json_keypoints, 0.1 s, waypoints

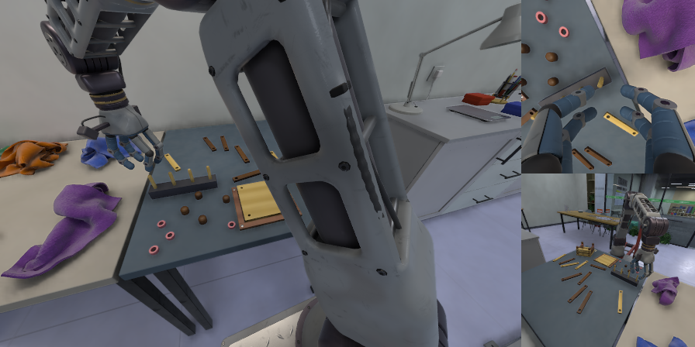R 805 327 109, 0 -1 -100, 50 86 0, 36, tips 18 -26 147, 18 26 146, -18 26 146, -18 -26 146. Base. Head -20 39. Camera 330 161 381, 73 -27 -63, -34 -94 0
{"arm": {"points": [804.5, 327.8, 228.6, 790.8, 302.8, 108.7, 819.0, 351.5, 108.5], "thumb": [18.4, -26.5, 146.8], "index": [18.4, 25.7, 146.3], "middle": [-18.4, 25.7, 146.3], "ring": [-18.4, -25.7, 146.3]}, "base": [0.0, 0.0, 0.000], "head": [-0.350, 0.679]}

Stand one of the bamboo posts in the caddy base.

{"arm": {"points": [804.1, 328.1, 225.4, 790.7, 302.8, 105.5, 819.0, 351.8, 105.3], "thumb": [18.4, -26.7, 146.9], "index": [18.4, 26.1, 146.3], "middle": [-18.4, 26.1, 146.3], "ring": [-18.4, -26.1, 146.4]}, "base": [-0.1, -0.3, 0.000], "head": [-0.338, 0.686]}
